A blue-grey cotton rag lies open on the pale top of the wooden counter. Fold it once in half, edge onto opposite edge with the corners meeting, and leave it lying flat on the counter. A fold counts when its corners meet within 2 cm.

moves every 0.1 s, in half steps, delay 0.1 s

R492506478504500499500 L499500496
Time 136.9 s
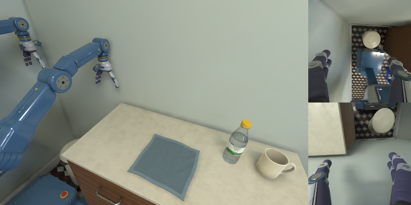C534 R428607466500600500408500540126t500425646i512574647m488574647e395569391 L312586482500600500592500460126t500575645i512426647m488426647e278539405

R490502478 L499494496
R489490480e507518517 L497486493e518512540
R492482485e512518526 L499478496e516498539
R494472487e511510528 L498468498e518488540
R494462487e513512533 L497458495e518484540
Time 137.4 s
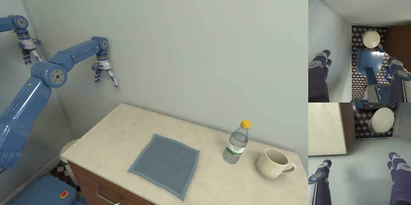C534 R427603464500600501408500540126t500425646i512574647m488574647e393558387 L312582483500600500592500460126t500575645i512426647m488426647e278534405

R494452487e514514535 L497448493e517482541
R494448487e516518537 L499444494e519482542
R494454485e514514535 L499450496e519482544
R492462485e513508531 L499456496e519482542
R493464483e511504528 L497458495e517482541
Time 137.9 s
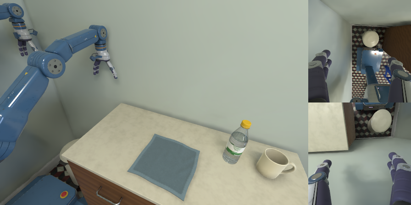C534 R427589465500600501408500540126t500425646i512574647m488574647e394548388 L312568483500600500592500460126t500575645i512426647m488426647e278522405

R493464483e513506529 L497458495e519482542
R493462483e513506531 L499456496e519480542
R493460483e513510533 L499454496e519482544
R493460483e513510533 L499454496e519482544
R493462483e513506531 L497456495e519482544
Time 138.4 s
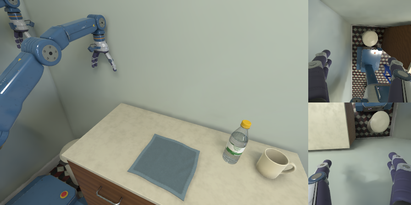C534 R427576465500600501408500540126t500425646i512574647m488574647e393535388 L312555483500600500592500460126t500575645i512426647m488426647e278510405

R491464482e513510531 L497458493e519484544
R491464482e513510533 L497456495e519484544
R491466482e513510533 L499458496e519484544
R493464483e515512533 L499458496e521484544
R493464481e514514535 L499456496e521484544
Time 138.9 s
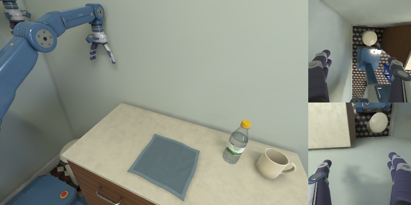C534 R427566465500600501408500540126t500425646i512574647m488574647e393525387 L312545483500600500592500460126t500575645i512426647m488426647e278501405

R491468480500500500500e514516535 L497460493e521486546
R491472480e515512533 L497466493e519486544
R491480482e513508531 L499474496e519486544
R493494483e515528533 L499486496e521502546
hold
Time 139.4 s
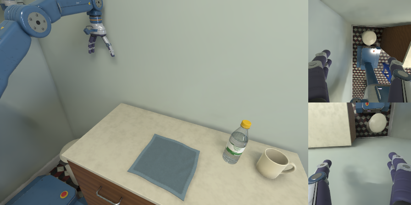C534 R427557464501600502408500540126t500425646i512574647m488574647e393513386 L312536482500600500592500460126t500575645i512426647m488426647e278490404

hold
hold
L497498495
hold
R495504479502504498500t500511500i500488500m500488500
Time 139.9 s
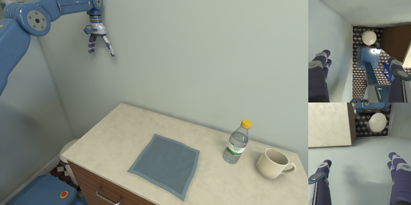C534 R427557465501600502408500540126t500425646i512574647m488574647e393511386 L312536483500600500592500460126t500575645i512426647m488426647e278489404

R502496476513508494500t500512500
R506494466517512493500t500511500i500489500m500489500
R513500458515518496500t500508499i500490499m500490499
R525510458511524498500t500507500i500489500m500489500
R534522455504530503500t500506500i500489500m500489500
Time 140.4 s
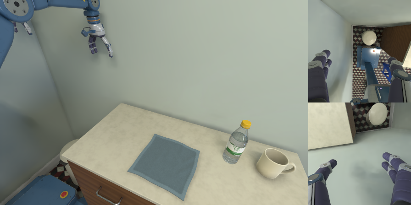C534 R431558458506599513415498553098t500441646i512556647m488556647e391499372 L312536482500600500592500460126t500575645i512426647m488426647e278489404

R541528450497536506500t500506500i500489500m500489500
R548532443495540507500t500507500i500489500m500489500
R553532436497544508500t500508500i500489500m500489500
R557536429499550506500t500508500i500488500m500488500
R557538427499552504500t500509500i500488500m500488500
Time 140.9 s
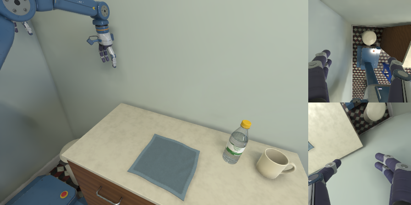C534 R445567443503599510442494581073t500451646i512540647m488540647e402497362 L312536483500600500592500460126t500575645i512426647m488426647e278489404

R559538427501552504500t500509500i500488500m500488500
R561540425501554504500t500509500i500490500m500490500
R561540425500554502500t500509500i500494500m500494500
R559540425500552502500t500512500i500496500m500496500
R559538425501552504500t500512500
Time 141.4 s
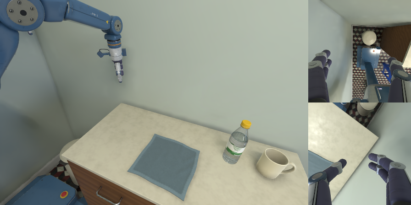C534 R461579424504599510488491599046t500464646i512527647m488527647e417501346 L312536483500600500592500460126t500575645i512426647m488426647e278489404

R560538423501554504500t500504499i500495499m500495499
R560540419499556504500t500501500i500499500m500499500
R558540419499554504500t500502500
R558538419499554504500
R558538419499554504500t500503500i500501500m500501500
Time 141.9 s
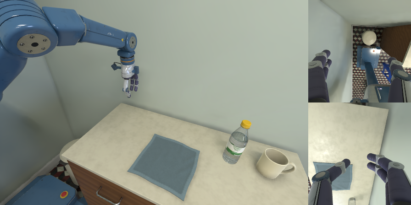C534 R476590407503599510533490594038t500470646i512525647m488525647e429510332 L312536483500600500592500460126t500575645i512426647m488426647e278489404

R558538419499552504500
R559540417499554504500
R557538416499554504500
R557538416499554504500
R557538414499554504500
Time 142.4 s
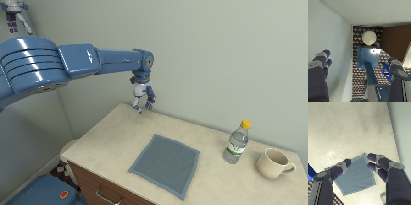C534 R494603387503600509577492563037t500472646i512526647m488526647e440530315 L312536482500600500592500460126t500575645i512426647m488426647e278489404

R555536414499554504500
R551536415499554504500
R551536415500552502500
R551536415498552498500
R548534419497554495500
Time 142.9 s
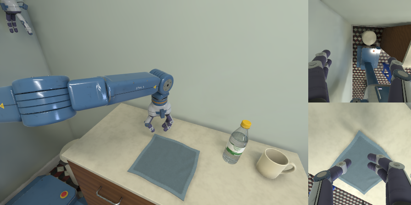C534 R511615368504600508598494518037t500472646i512526647m488526647e444543310 L312536483500600500592500460126t500575645i512426647m488426647e278489404

R546534421499552496500
R543532426501548496500
R538530431503546496500
R535528437504542499500
R530524444509538497500
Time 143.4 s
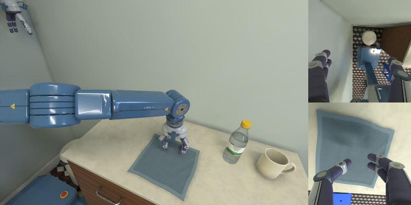C534 R525625352508599507597494476037t500472646i512526647m488526647e445547313 L312536483500600500592500460126t500575645i512426647m488426647e278489404

R526522452509534493500
R520522453510532491500
R515520458510528491500
R510518465510522491500
R507514471512520492500
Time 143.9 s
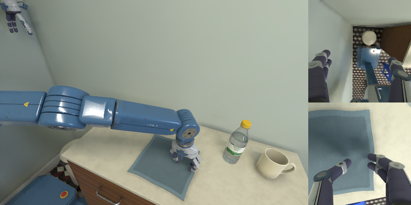C534 R535633340517598513584492447037t500472646i512526647m488526647e447554317 L312536482500600500592500460126t500575645i512426647m488426647e278489404

R504510476514516492500
R499510482513512494500
R494504487509508495500
hold
hold
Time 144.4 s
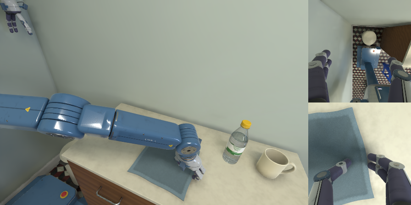C534 R539637337523595520578494438037t500472646i512526647m488526647e447557315 L312536482500600500592500460126t500575645i512426647m488426647e278489404

hold
hold
R484494497500496500500
R478494498498488502500
R473496502493482503500
R471496503493482503500
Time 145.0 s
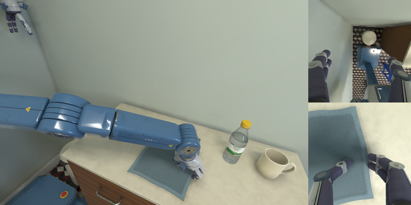C534 R537637338521596520582494443037t500472646i512526647m488526647e447557315 L312536482500600500592500460126t500575645i512426647m488426647e278489404

R473496502494484501500
R480496499
R485498495500498500500
R487498496
R487498496
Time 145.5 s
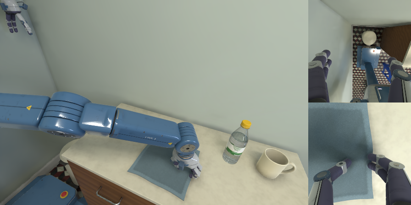C534 R535638339518597518587493451036t500473646i512526647m488526647e447557317 L312536482500600500592500460126t500575645i512426647m488426647e278489404

hold
R487498494
hold
hold
R485498495t500505500i500495500m500495500
hold
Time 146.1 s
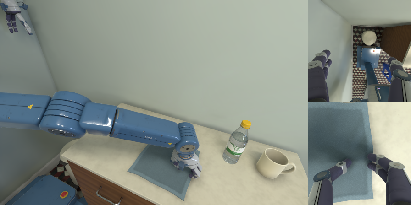C534 R535638339518597518587493451035t500474646i512525647m488526647e447557317 L312536483500600500592500460126t500575645i512426647m488426647e278489404

R482498497t500505500i500495500
R480498499t500505500i500495500m500495500
R480500497t500505500i500495500m500495500
R480498497t500505500i500495500
R480498499t500505500i500495500m500495500
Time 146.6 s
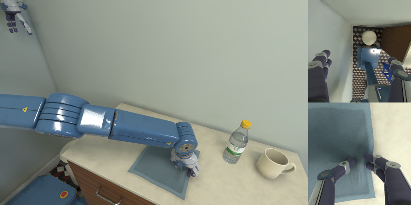C534 R534638340518597518587493451021t500481645i512518647m488521646e447556314 L312536482500600500592500460126t500575645i512426647m488426647e278489404

R480500497t500505500i500495500m500495500
R478498496t500505500i500495500
R478498496t500505500i500494500m500501500
R478500496t500505500i500494500m500501500
R476498496t500505500i500494499
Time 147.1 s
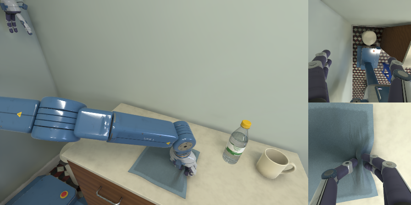C534 R533639340518597518587493451011t500488645i512511647m488519646e446556311 L312536482500600500592500460126t500575645i512426647m488426647e278489404

R478498496t500505500i500493499m500501500
R481498495t500505500i500494499
R481498493500500502500t500505500i500494500m500501501
R483498493t500503500i500493499m500501501
Rt500507497i500492497m500496500
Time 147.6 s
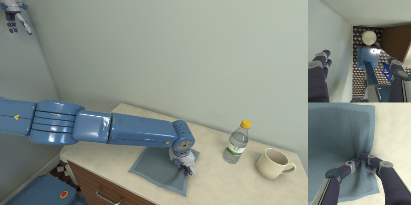C534 R532638341517597517587493451006t500492646i512509649m488521646e446556310 L312536483500600500592500460126t500575645i512426647m488426647e278489404

Rt500517491i500484492m500488496
Rt500526484i500477487m500480493
Rt500526484i500476487m500482493
Rm500487495
hold
R485488493496500499500
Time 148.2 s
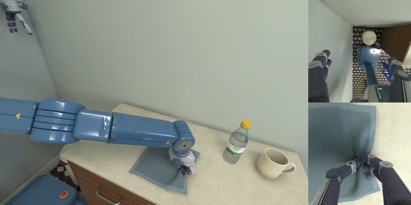C534 R532639341517597518587494451000t500495645i512508648m488513644e446556310 L312536483500600500592500460126t500575645i512426647m488426647e278489404

R480476497480502501500
R473464502465504500500
R461452505460504499500
R450444508460504495500
R444448507461506489500
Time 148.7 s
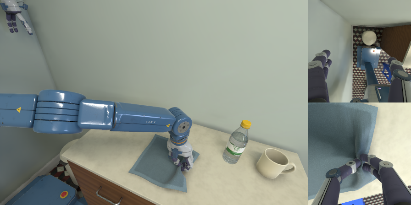C534 R529634342517598496586483452000t500495645i512508648m488513644e446551313 L312536483500600500592500460126t500575645i512426647m488426647e278489404

R439456504462508483500
R434466505465506480500
R436474505470506477500
R445482501474504475500
R459490493479502478500
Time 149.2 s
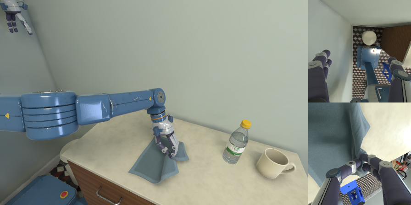C534 R516624349533586462577451458000t500495645i512508648m488513644e445548309 L312536483500600500592500460126t500575645i512426647m488426647e278489404

R474494485490502488500
hold
R494492479500500500500
hold
hold
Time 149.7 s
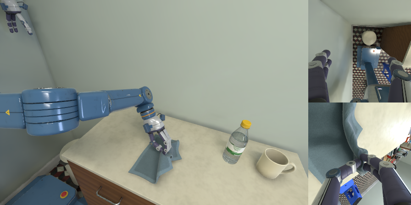C534 R512623350540580456572443461000t500495645i512509648m488513644e445547310 L312536482500600500592500460126t500575645i512426647m488426647e278489404

hold
hold
R492490476
R490490476
hold
hold
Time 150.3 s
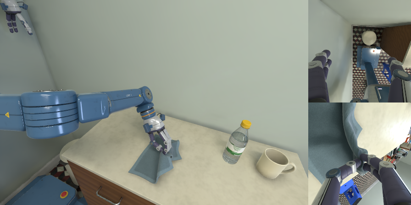C534 R512623350540580456572443461000t500495645i512509648m488513644e445549308 L312536482500600500592500460126t500575645i512426647m488426647e278489404

hold
R485494483493498495500
R476496488486496487500
R469500493489496484500
R465504494495496483500
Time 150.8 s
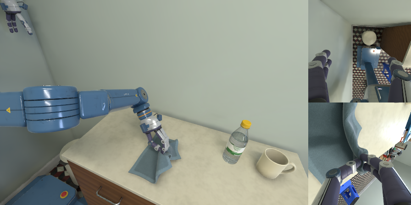C534 R509624352547574452568435466000t500495645i512509648m488513644e445546311 L312536483500600500592500460126t500575645i512426647m488426647e278489404

R465510492497494481500
R469512489497492479500
R471514489499490480500
R473516491499490480500
R477516490499490480500
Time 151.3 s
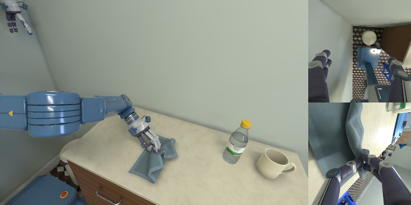C534 R502629355564563455556422472000t500495644i512509648m488513644e445549311 L312536482500600500592500460126t500575645i512426647m488426647e278489404

R479514490499488480500
R484508489499490482500
R488506488498492486500
R492504488500494490500
R494500487499496494500t500523486
